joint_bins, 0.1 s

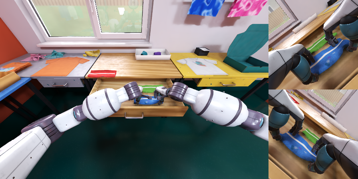R joints 87 55 -65 117 33 -64 55, 743 -188 683, 10 2 -100, 98 16 10, 46, tips 21 24 153, 30 91 155, 6 91 154. L joints 87 28 -65 111 21 -83 59, 748 -32 684, 9 -1 -100, -98 17 -9, 46, tips 21 -24 153, 30 -91 155, 5 -91 154. Torso joints 266. Base. Head 0 42. Camera 266 0 1221, 74 0 -67, 0 -100 0

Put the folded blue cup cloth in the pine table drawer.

131 128 129 128 134 124 125 99 128 128 128 128 128 128 128 128 128 130 128 130 128 134 125 127 98 128 128 128 128 128 128 128 128 128 128 128 128 128 128 128
